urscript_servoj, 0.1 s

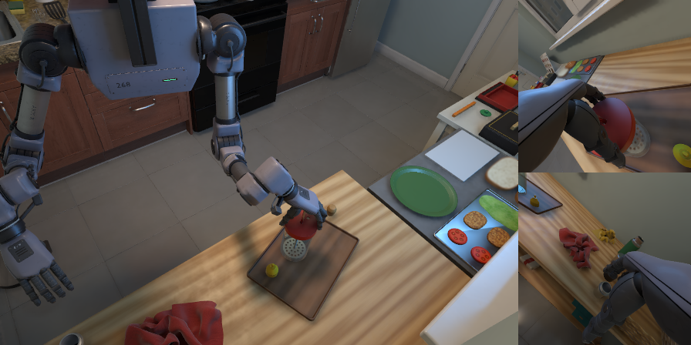R joints 0 28 128 40 -86 -8, 440 -300 198, 0 0 -100, 86 50 0, 96, tips 15 -12 123, 26 105 124, 5 106 125, -16 106 122, -40 102 103. L joints 8 -3 107 -39 -100 61, 440 357 164, 0 0 -100, -29 -96 0, 95, tips 15 10 124, 25 -100 125, 5 -101 125, -15 -95 122, -38 -94 107. Torso joints 553. Base. Camera 927 12 998, -63 25 -74, 30 95 7
servoj([-0.0007, 0.4968, 2.2325, 0.7044, -1.5033, -0.1448]) # right
rq_move(0) # right
set_thumb([0.015, -0.012, 0.123]) # right
set_index([0.026, 0.105, 0.124]) # right
set_middle([0.005, 0.106, 0.125]) # right
set_ring([-0.016, 0.106, 0.122]) # right
set_little([-0.040, 0.102, 0.103]) # right
servoj([0.1458, -0.0448, 1.8690, -0.6725, -1.7485, 1.0630]) # left
rq_move(3) # left
set_thumb([0.015, 0.010, 0.124]) # left
set_index([0.025, -0.100, 0.125]) # left
set_middle([0.005, -0.101, 0.125]) # left
set_ring([-0.015, -0.095, 0.122]) # left
set_little([-0.038, -0.094, 0.107]) # left
set_torso([0.553])
set_base([0.000, 0.000, 0.0000])

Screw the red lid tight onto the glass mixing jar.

servoj([-0.0018, 0.4983, 2.2347, 0.7052, -1.5037, -0.1428]) # right
servoj([0.0463, 0.0232, 1.9938, -0.4737, -1.6038, 0.7878]) # left
rq_move(43) # left
set_thumb([0.016, -0.015, 0.128]) # left
set_index([0.025, -0.089, 0.127]) # left
set_middle([0.005, -0.093, 0.126]) # left
set_ring([-0.016, -0.093, 0.123]) # left
set_base([0.000, 0.000, -0.0001])
